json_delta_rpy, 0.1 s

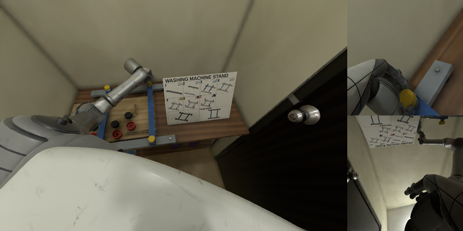R 80 -291 192, 44 -35 82, 51 85 9, 104, tips 9 -10 133, 25 112 135, 7 113 135, -11 113 131. L 674 449 83, -1 1 -100, -99 -12 1, 29, tips 15 -28 134, 26 -73 135, 7 -74 135, -10 -43 70. Base. Camera 115 26 719, 49 20 -85, 38 -93 0

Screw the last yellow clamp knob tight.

{"right": {"position": {"x": -0.2, "y": 0.4, "z": 0.1}}, "left": {"position": {"x": -0.3, "y": -0.2, "z": 0.1}, "rotation": {"roll": -0.1, "pitch": -0.3, "yaw": -11.5}, "grip": 0.13, "thumb": {"thumb_x": 0.3, "thumb_y": -2.3, "thumb_z": -1.6}, "index": {"index_x": 0.0, "index_y": 1.3, "index_z": -0.5}, "middle": {"middle_x": 0.0, "middle_y": 2.0, "middle_z": -0.8}}}
